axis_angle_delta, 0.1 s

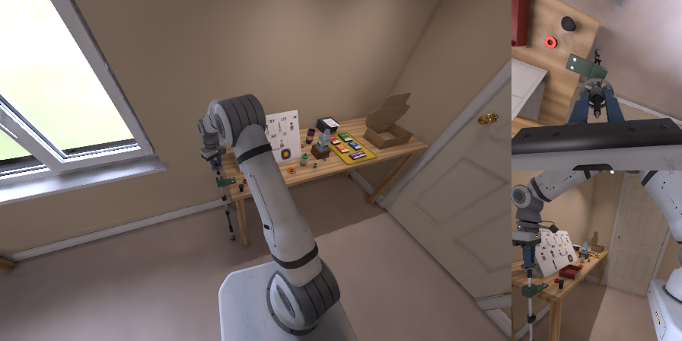R 658 178 149, 1 0 -100, -54 84 0, 24. Camera 2 131 749, 68 -16 -71, -23 -97 0

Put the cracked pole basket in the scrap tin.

position: 0.0 0.0 0.2; rotation: 0.04 0.10 0.99 0.3; gripper: 0.1
